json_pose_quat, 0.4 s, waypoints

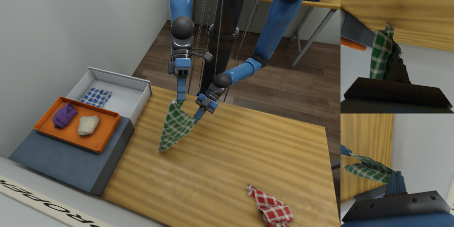R 567 -48 426, 72 24 -65, 59 29 76, 2. L 507 4 196, 83 -31 -46, 31 95 -8, 2. Base. Camera 909 60 885, -49 -22 -84, -35 94 -4
{"right": {"position": [0.567, -0.048, 0.426], "rotation": [0.261, 0.499, 0.759, 0.327], "gripper": 0.002}, "left": {"position": [0.507, 0.004, 0.196], "rotation": [0.505, 0.114, 0.848, -0.115], "gripper": 0.002}, "base": [0.000, 0.000, 0.000]}

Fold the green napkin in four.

{"right": {"position": [0.569, -0.053, 0.426], "rotation": [0.299, 0.395, 0.820, 0.287], "gripper": 0.004}, "left": {"position": [0.490, 0.008, 0.211], "rotation": [0.465, 0.134, 0.862, -0.148], "gripper": 0.003}}
